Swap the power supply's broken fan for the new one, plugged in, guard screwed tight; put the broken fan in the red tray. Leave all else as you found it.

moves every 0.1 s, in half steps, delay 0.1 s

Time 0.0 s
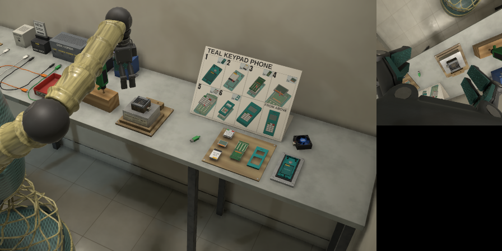C541 R442719572500600500468500595112e410674457

hold
R499500502502498507500
R498498501508496519500
R498500501511496528500
R498502499512494534500
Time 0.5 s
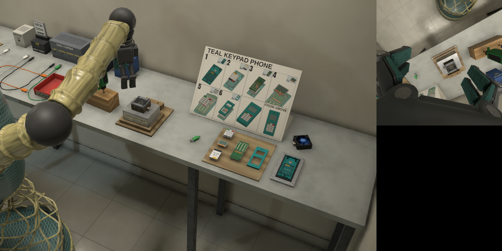C541 R442719572488599505467491594112e413678456

R498498501511496536500
R497498503511498536500
R498500501509498536500
R498500501509498536500
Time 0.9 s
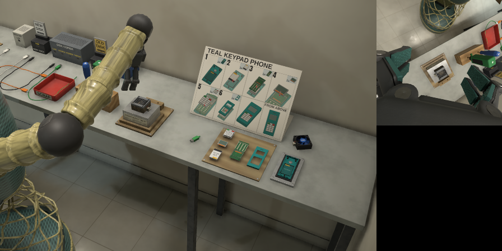C541 R442719572462592513469474591112e419686455

R498498501509500537500
R496498501507502537500
R498498501505504534500
R498498501505504530500
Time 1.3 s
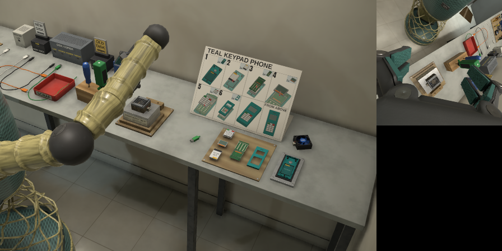C541 R441718572442579518477463590112e423692455

R498498501503502521500
hold
hold
hold
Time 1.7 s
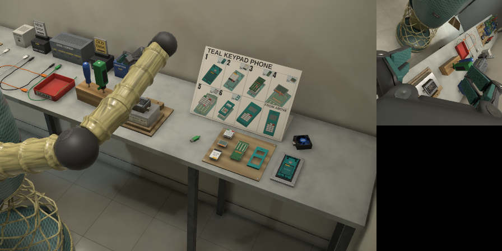C541 R441718572432571520483459590112e426697455

hold
R487500517500512484500
R474498535500522467500e464454480
R467494539498526458500
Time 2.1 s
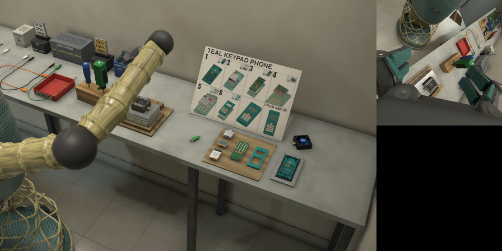C541 R439718576443578525486460591112e422692454

R469496539497528458500
R473498539494530461500
R474496537489530462500
R472494536487530462500
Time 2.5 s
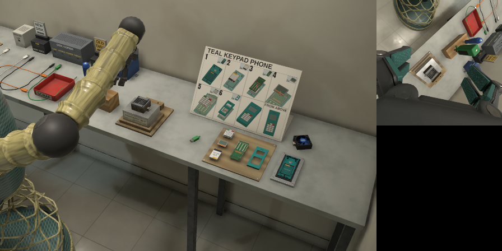C541 R433718584474592529495469595112e412679454

R472496536485530463500
R475496533482532464500
R475496533482532466500
R473494532479532470500e426416570
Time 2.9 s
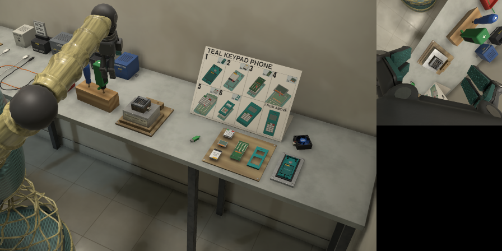C541 R427717591505598519512481597112e399661463

R475496531478532472500e438432579
R475496531476534473500e456448583
R475496531476534475500e455452594
R475496531475532477500e467464595
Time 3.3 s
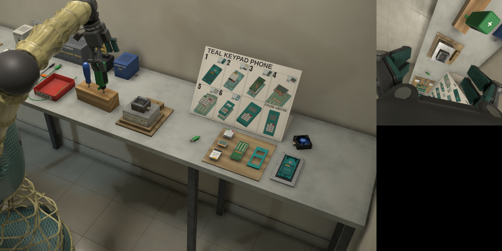C541 R422716598527596497534493594112e387648482

R476496529476530479500e472474590
R487498517485518486500e481484557
R497498503495506495500e491494520
hold
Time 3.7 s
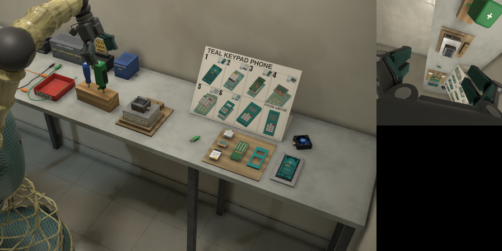C541 R418715602535592482547500588112e383644495

R501500498
hold
hold
hold
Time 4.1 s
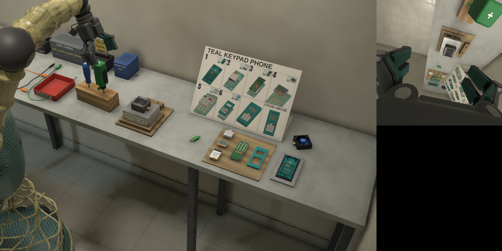C541 R418715602535592482547499588112e383644495

R499500502
hold
hold
hold
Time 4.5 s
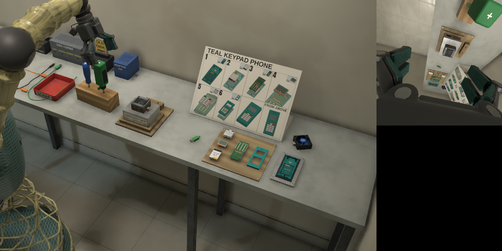C541 R418715602535592482547499588112e383644495

hold
B500500494
B500500483
B500500470
R499500496 B500500459
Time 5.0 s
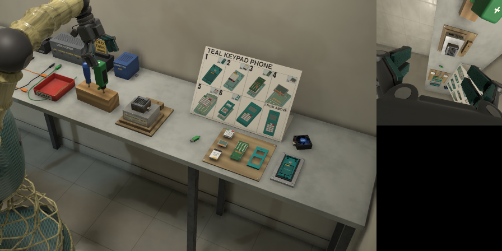C541 R421715596534592480551499586112e381644490

B500500449
B500500440
B500500433
R501500498 B500500428
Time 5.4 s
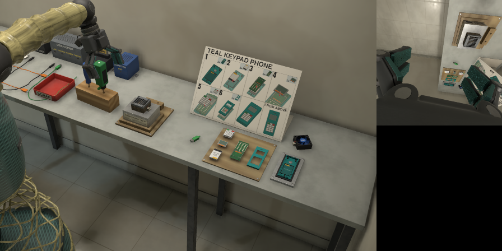C541 R427716571530592475566499575112e369644474

B500500425
B500500424
B500500425
B500500428
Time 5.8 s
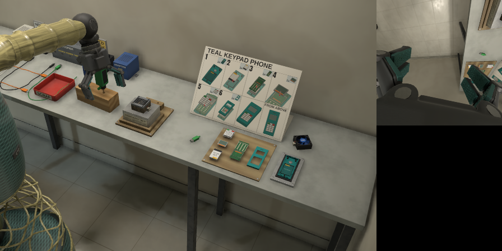C541 R429716541524592469580499561112e355644460

B500500433
B500500440
R499498502 B500500450
B500500460
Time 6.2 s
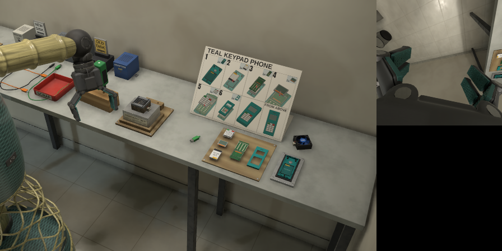C541 R425716513518592465590499544112e336644448

R501500504 B500500470
B500500482
R501500502 B501500494
R501500502 B507500500
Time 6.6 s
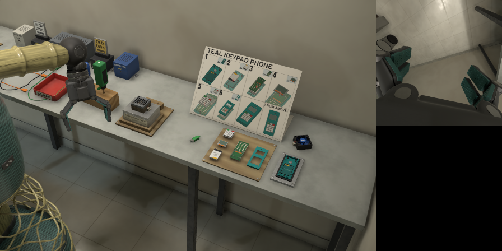C541 R422715502515592464593499537112e327644443

B518500501
R504502499 B529500501
B539500501
B548500500
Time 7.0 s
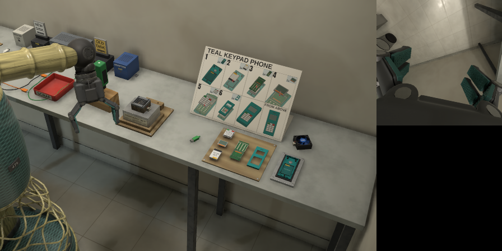C541 R434715499515592464593499537112e338644439

B555500500
B561500501
B564500501
B565500500
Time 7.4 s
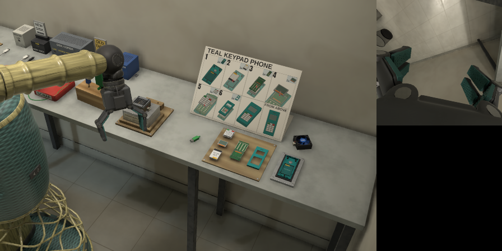C541 R455715490515592464593499537112e356644432

B565500500
B562500500
B558500501
B551500501
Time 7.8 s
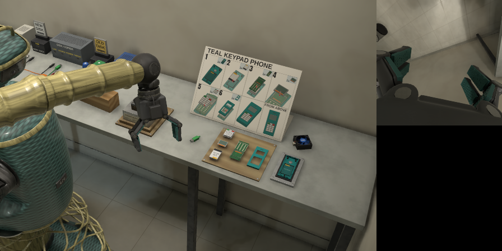C541 R484715479515592464593499537112e388644420

B542500500
B533500500
R496498501500500500500 B522500500
B511500500
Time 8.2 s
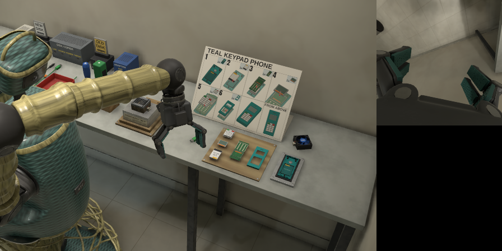C541 R498716474515592464593500537112e402644414

B503500503
R497496503 B500500509
B499500517
B499500524
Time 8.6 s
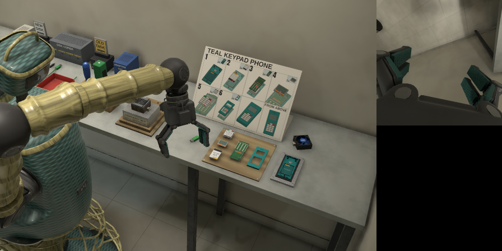C541 R499715477516592465592499539112e405644415

B500500532
R499500504 B500500539
B499500546
B499500553
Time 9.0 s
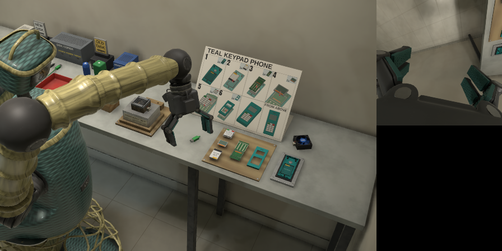C541 R503716494520592467587500550112e417644421

B500500559
B500500564
R501500502 B500500568
B500500572
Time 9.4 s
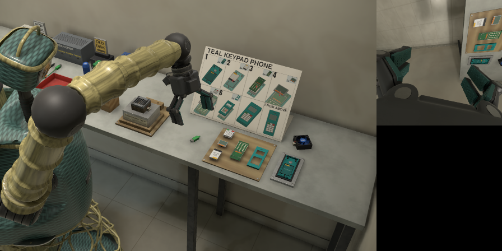C541 R505716518525592470577500564112e430644430

B500500576
B500500579
B500500581
B500500582
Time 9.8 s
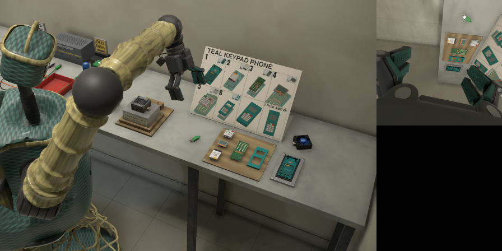C541 R499715557532592478558500582112e452644454

B500500582
B500500582
B500500581
B500500579
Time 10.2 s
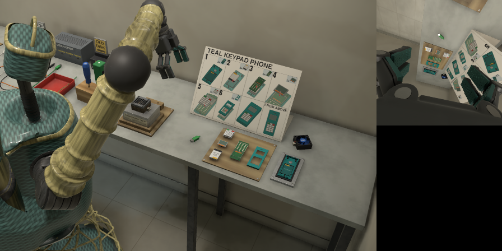C541 R485715590537592487535500594112e465644479

B500500576
B500500572
B500500568
B500500564
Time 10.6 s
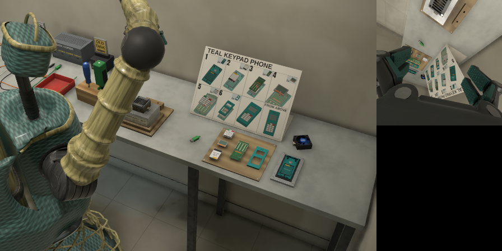C541 R466715616539592495514500599112e470644503

B500500559
B500500552
R501500498 B500500546
B500500539
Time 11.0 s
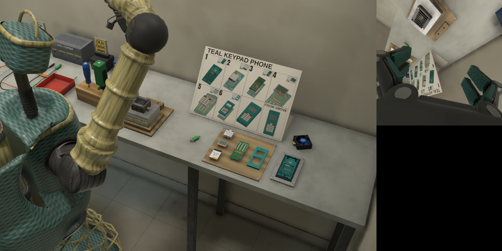C541 R448715632539592501497500600112e471644522

B500500532
B500500524
B500500517
R502498499 B500500509
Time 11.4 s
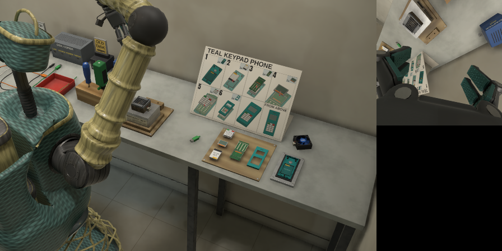C541 R438716638539592505489500599112e470644530

hold
R501500498
hold
hold
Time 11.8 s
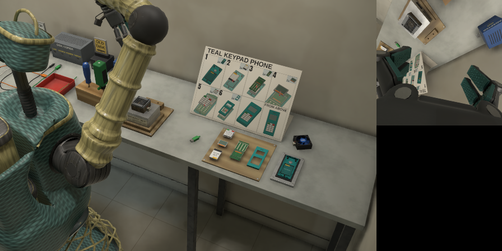C541 R438715638539592505489500599112e471644531

hold
R477510494500514508492
R454518488500528516482e501506519
R439524486499534520500e516516527
R438526484500538523481e530526528
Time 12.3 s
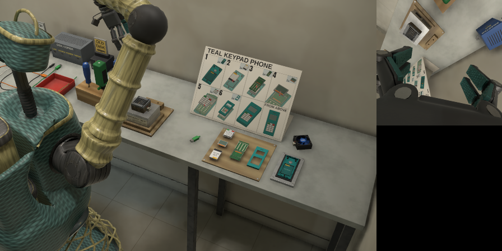C541 R432718637532595500502499600095e471646534

R439526482502540523500e524520519
R436526483504540524490e522516512
R434524485507538522500e526516511
R438524486509538523492e536524512
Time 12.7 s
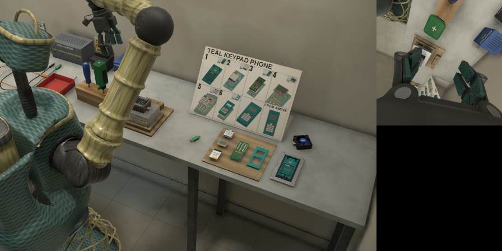C541 R419723633517599496528499596075e475649537

R446524486509534521500e528518503
R456518486508528517500e512504495
R471508490504516509500e503498495
R488502497501506504500e503500497
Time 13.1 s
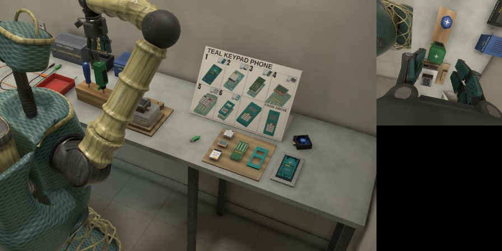C541 R407728630501600500553499585067e479651537

R499502502e502502499
hold
hold
hold
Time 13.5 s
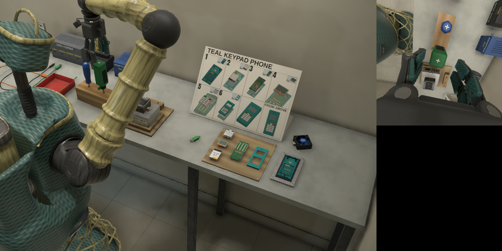C541 R406728630500600500554500584067e479651537

R500532500500496500500
R500562500500494500500
R499576502500496500500
R500574500
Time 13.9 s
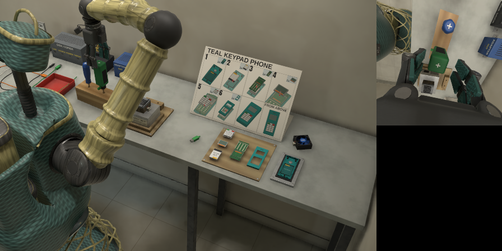C541 R406740631500600500552500586067e481654541

R501568498
R501558498e500508516
R500534500
hold
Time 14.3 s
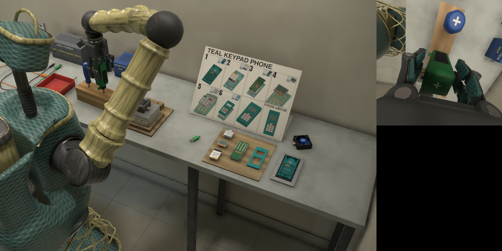C541 R406752631500600500551500586067e481656545

hold
R500498500500500500463
hold
hold
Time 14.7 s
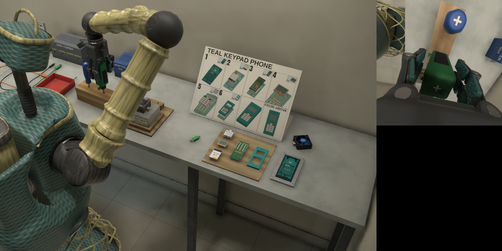C541 R406752631500600500551500586061e481656545

hold
hold
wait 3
R500474500
R500444500
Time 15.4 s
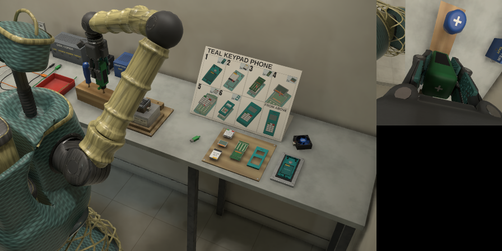C541 R406751630500600500551500586042e481656544

R498424499
R498416499
R502416501e493484471
R507422496e495486470
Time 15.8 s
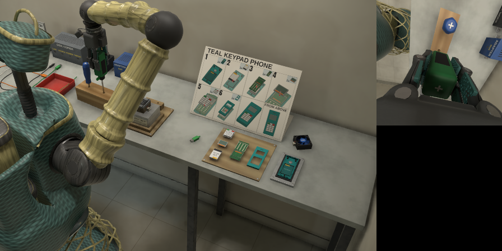C541 R406735630500600500551500586042e481653538

R526438486e512494464
R549456478e530502456
R572474469e545512446
R584486462e553518437
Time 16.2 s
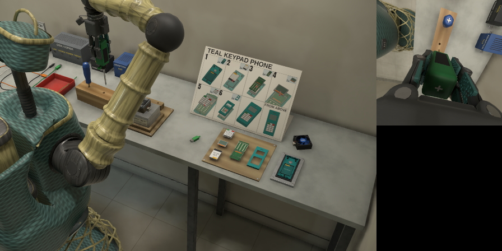C541 R412723628500600500551500586042e484652532

R589490459e556522434
R589488459e553524433
R587490459
R589490459
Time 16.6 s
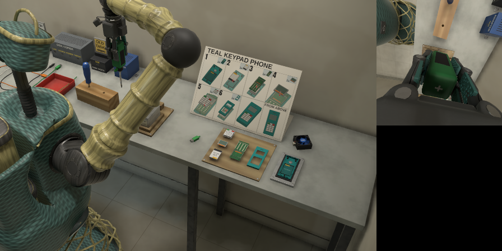C541 R431721619500600501551500586042e496657517

R589492459
R585494460
R571496467501500498500
R552496476
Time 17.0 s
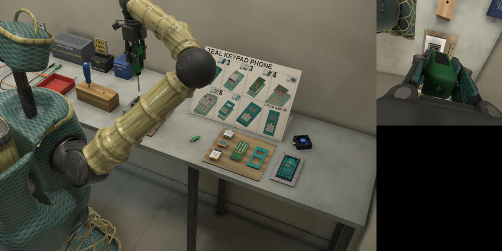C541 R453720609500600501551500586042e508666500

R528498489
hold
hold
hold
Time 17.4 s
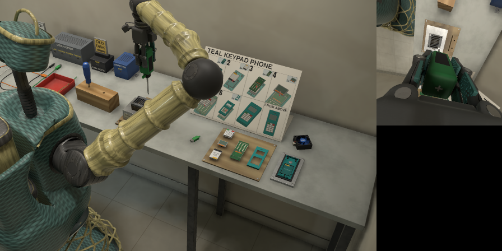C541 R459720606500600501551499586042e510668498

R500516500
R500532500
R500530500
R498518499
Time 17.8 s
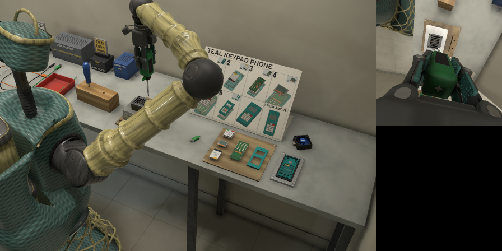C541 R458724606500600501552499586042e511669498

R498512499
R498512499
R498510501
hold
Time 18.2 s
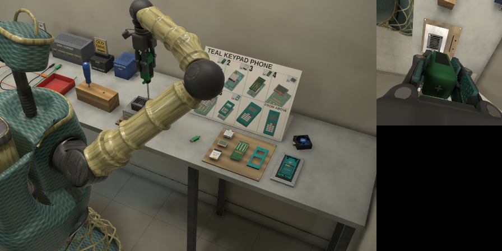C541 R458726606501600501552499586042e511669498

R499510502
hold
hold
hold
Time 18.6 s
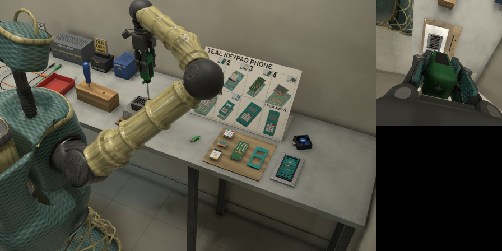C541 R458726606501600501552499586042e511669499

hold
hold
hold
hold
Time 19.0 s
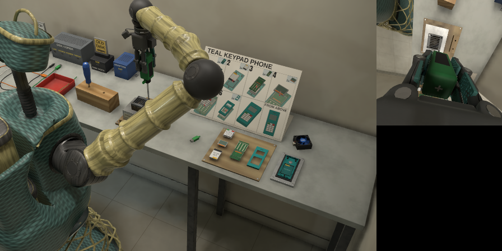C541 R458726606501600501552499586042e511669498

hold
hold
hold
R499512502
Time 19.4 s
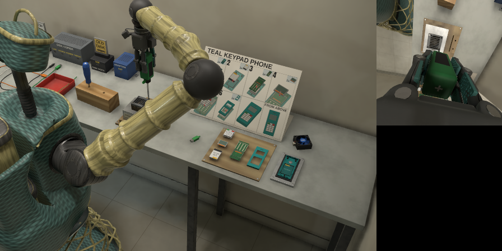C541 R458726606501600501552499586042e511669498

hold
hold
hold
hold
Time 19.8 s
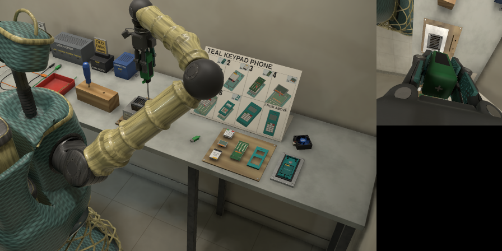C541 R458726606501600501552499586042e511669499

hold
hold
R500514500
hold
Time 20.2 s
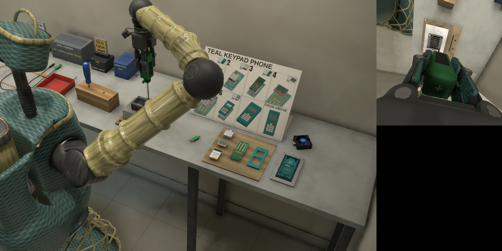C541 R458726606501600501552499586042e511669499

hold
hold
hold
hold
